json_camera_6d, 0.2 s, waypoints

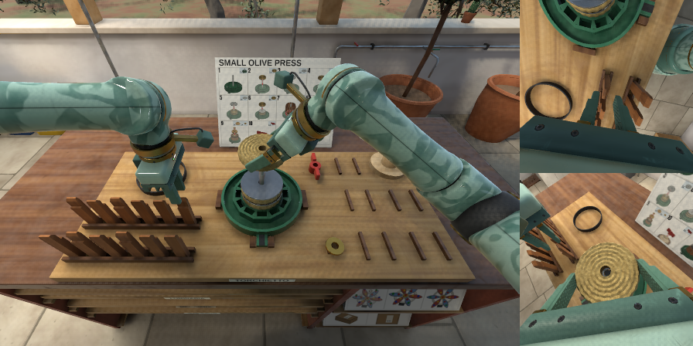R 11 -51 482, -57 29 77, 47 -66 59, 105. L -180 42 480, 0 67 74, 0 74 -67, 26. Base. Head 0 48. Camera 552, 0 -67 -74
{"right": {"position": [0.011, -0.051, 0.482], "rotation": [-0.676, -0.697, -0.238, 0.471, -0.658, 0.588], "gripper": 0.105}, "left": {"position": [-0.180, 0.042, 0.480], "rotation": [1.000, -0.005, 0.000, 0.003, 0.738, -0.674], "gripper": 0.026}, "base": [0.000, 0.000, 0.000], "head": [-0.001, 0.837]}

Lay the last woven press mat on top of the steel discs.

{"right": {"position": [0.011, -0.041, 0.492], "rotation": [-0.676, -0.697, -0.237, 0.471, -0.657, 0.588], "gripper": 0.095}, "left": {"position": [-0.180, 0.042, 0.480], "rotation": [1.000, -0.004, 0.000, 0.003, 0.738, -0.674], "gripper": 0.026}, "base": [0.000, 0.000, 0.000], "head": [0.000, 0.837]}
